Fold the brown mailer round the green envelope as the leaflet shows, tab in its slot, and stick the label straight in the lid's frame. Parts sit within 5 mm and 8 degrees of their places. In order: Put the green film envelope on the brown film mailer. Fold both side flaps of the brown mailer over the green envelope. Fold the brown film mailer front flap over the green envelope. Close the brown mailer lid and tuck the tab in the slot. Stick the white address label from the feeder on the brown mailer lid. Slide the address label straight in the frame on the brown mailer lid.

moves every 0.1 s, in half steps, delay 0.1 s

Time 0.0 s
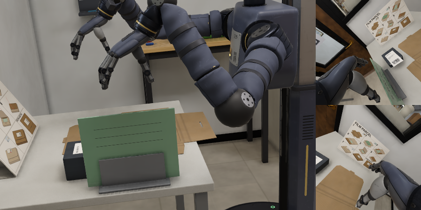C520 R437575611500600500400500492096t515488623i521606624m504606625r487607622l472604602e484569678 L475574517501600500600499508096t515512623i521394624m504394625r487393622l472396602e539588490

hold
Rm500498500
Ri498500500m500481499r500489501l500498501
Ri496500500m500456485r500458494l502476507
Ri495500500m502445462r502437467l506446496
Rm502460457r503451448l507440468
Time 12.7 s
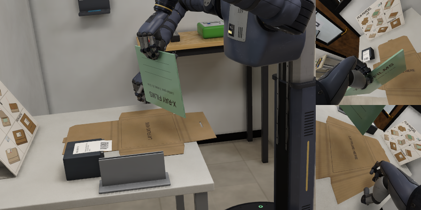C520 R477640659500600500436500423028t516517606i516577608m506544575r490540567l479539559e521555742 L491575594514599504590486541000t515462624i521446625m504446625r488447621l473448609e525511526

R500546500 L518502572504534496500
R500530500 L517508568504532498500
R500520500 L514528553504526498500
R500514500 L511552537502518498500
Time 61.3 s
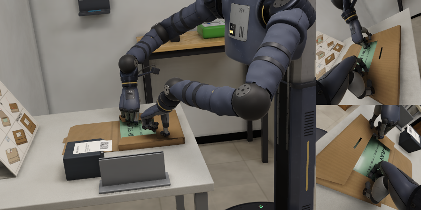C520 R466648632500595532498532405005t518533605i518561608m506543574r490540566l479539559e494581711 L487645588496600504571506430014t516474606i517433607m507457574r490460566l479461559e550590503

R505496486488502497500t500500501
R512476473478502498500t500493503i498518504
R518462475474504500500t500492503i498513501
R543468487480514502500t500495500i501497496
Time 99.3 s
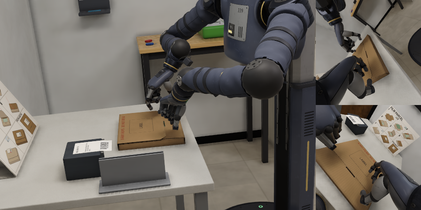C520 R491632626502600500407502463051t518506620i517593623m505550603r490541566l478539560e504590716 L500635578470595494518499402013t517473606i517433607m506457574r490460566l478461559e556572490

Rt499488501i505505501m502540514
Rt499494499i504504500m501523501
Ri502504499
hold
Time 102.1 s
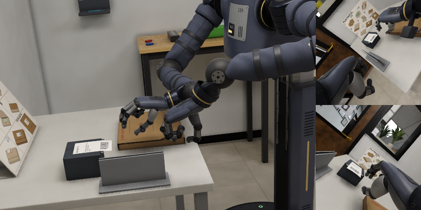C520 R468624557435576492425435489031t515524624i523570625m506570625r490540566l479539559e500605645 L506615502497600497596502474013t517473606i517433607m506457574r490460566l478461559e606550479

R485496443495506518500 L505484436506474495500
R489496459497504512500 L504488454504482496500
R495498484 L501494482
hold
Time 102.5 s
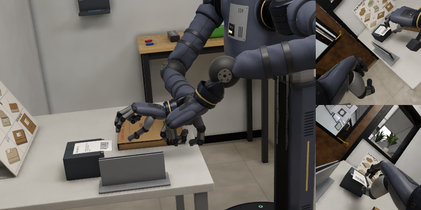C520 R465623547427568494432427493031t515523624i523570625m506570625r490540566l479539559e504603633 L507612491500600501599500490013t517473606i517433607m506457574r490460566l478461559e609549480

hold
hold
hold
R488524499500500504500t500502500
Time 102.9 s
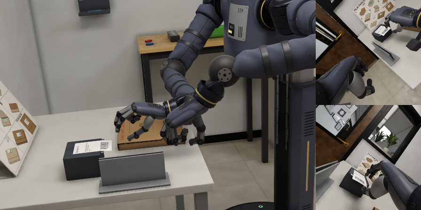C520 R464623547427568493432427493031t515523624i523570625m506570625r490540566l479539559e504603632 L507612491500600500599500490013t517473606i517433607m506457574r490460566l478461559e609549480

R474544500500500506500t500507499i500498500m500498500r500500499l500500499
R470536498500498506500t500505500i500496500m500496500r500500499l499500500
R472518498r499500500l500500501
R474506498t500503500m500499500r499500500l501500500
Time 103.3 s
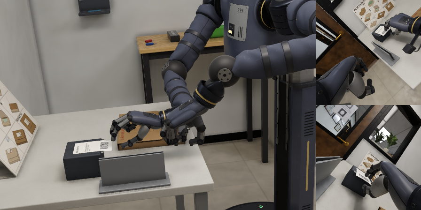C520 R459630547425566493435424493023t515529624i523567625m506567625r490540565l478539559e505604632 L507612491500600500599500490013t517473606i517433607m506457574r490460566l478461559e609549480

R474502498t501514496i499494498m500494498r500500498l501500498
R474500498t500502500i500499500m500499500r501500500l500500499
R476500498t500506498i500496499m500496499r501500498l500500499
R484500499t499492502i501502501m500502501r500500501l500500501
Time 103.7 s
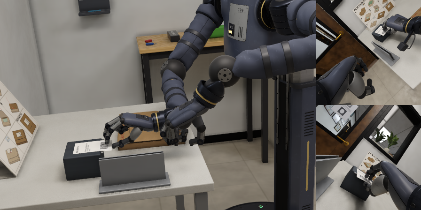C520 R453630546425566493435424493013t516535623i523563624m506563624r490540565l479539558e504602631 L507612491500600500599500490013t517473606i517433607m506457574r490460566l478461559e609549480

hold
Rr500500502
Rt500502501i500498501m500497501
Rt500505500i500496500
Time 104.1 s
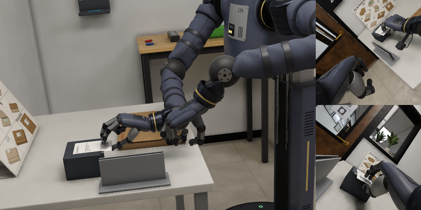C520 R452630546425566492435424493019t515530624i524564625m506564625r490540566l479539559e504602631 L507612491500600500599500490013t517473606i517433607m506457574r490460566l478461559e609549480

R498500502i500495500m500496500
Rt500505500i500494500m500495500
Ri500495500m500495500
Rt500504500i500494500m500495500
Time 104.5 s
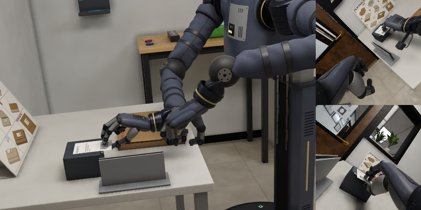C520 R452630546425566492435424493007t515536624i524557626m506558625r490540566l479539559e504602631 L507612491500600500599500490013t517473606i517433607m506457574r490460566l478461559e609549480

Rt500504500i500494500m500495500
Rt500505500i500499500m500495500
Rt500501500i499497499m500499500
R500502500t501510496i498493497m500496497r500500499l500500499
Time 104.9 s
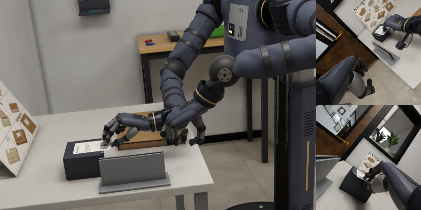C520 R452630546425565492435424493001t515539625i524555626m506555626r490540566l479539559e504602631 L507612491500600500599500490013t517473606i517433607m506457574r490460566l478461559e609549480

Rt502519491i497487495m500491494r500500497l500500497
Rt503524488i496484493m499487492l501500497
Rt503521490r500500497
Rr500500497l501501498
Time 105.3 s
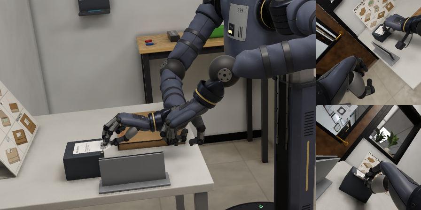C520 R452630546425565492435424493000t515543623i523554626m506554625r490540563l479539557e504602631 L507612491500600500599500490013t517473606i517433607m506457574r490460566l478461559e609549480

Rt503519491r500500497l500500498
Rr500500497l500500498
Rr500500497l500500498
Rl500501498
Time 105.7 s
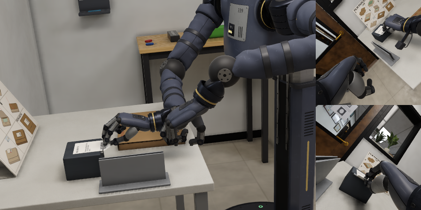C520 R452630546424565492435424493000t514543623i523554626m505554625r491540559l479540554e504602631 L507612491500600500599500490013t517473606i517433607m506457574r490460566l478461559e609549480

hold
Rr499501498l500501498
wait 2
R500494500r500502499l500501499
R496486500500502498500e490490499
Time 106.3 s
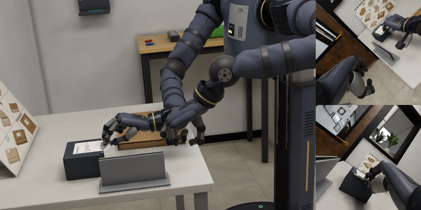C520 R451629546425565492435424493000t514544623i523554626m505554624r490541557l478541551e504602631 L507612491500600500599500490013t517473606i517433607m506457574r490460566l478461559e609549480

R492480499500502494500e484484501
R488480501501500488500e480480502
R484480501501500486500e478478502
R480480498501500484500t503518492e476476500
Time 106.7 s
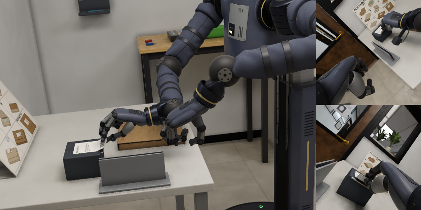C520 R449625546430571493430429493000t514544622i522553625m505554624r490542556l478542551e500598631 L508612491499600500599501490013t517473606i517433607m506457574r490460566l478461559e609549480

R476478498501500484500e472470500
R474476498501500488500e472464498
R476472498501500492500e476468498
R476468498501500492500e478468498
